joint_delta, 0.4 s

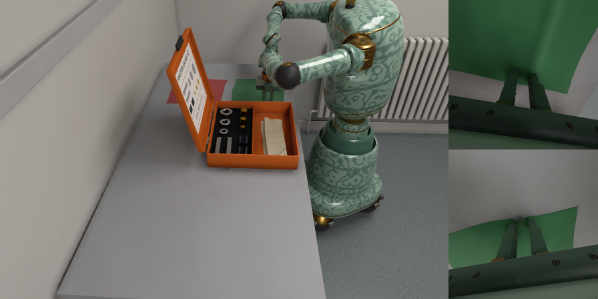R joints 97 32 -99 118 -131 99 -30, 424 -103 14, 1 0 -100, -100 5 -1, 19. L joints 101 36 -104 118 -127 93 -37, 430 125 14, 0 0 -100, -100 5 0, 19. Torso joints 226. Base. Camera 466 1540 861, 9 -78 -62, -99 -10 -2

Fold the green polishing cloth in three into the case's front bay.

R498499499497500498499493 L498499499498498498500492
